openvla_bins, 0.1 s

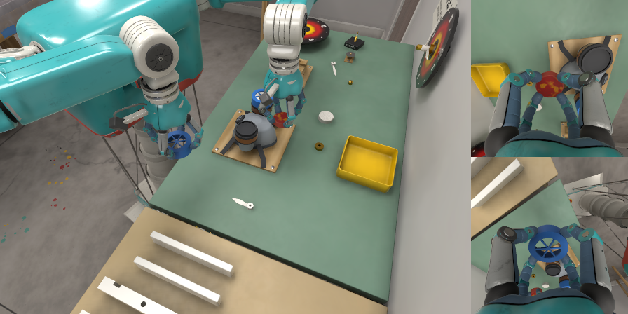R -122 -30 590, 2 61 79, 17 -78 60, 50, tips 0 -32 122, 30 0 122, 0 32 122, -34 0 122. L 111 -96 679, 10 68 73, -96 25 -11, 37, tips 0 25 122, 25 0 123, 0 -25 123, -25 0 123. Base. Camera 1528, -3 -62 -78

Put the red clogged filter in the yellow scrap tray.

128 128 128 128 128 128 72 128 128 128 128 128 128 128 128 128 128 128 128 145 132 129 123 131 125 44 128 128 128 128 128 128 128 128 128 128 128 128 128 128 128
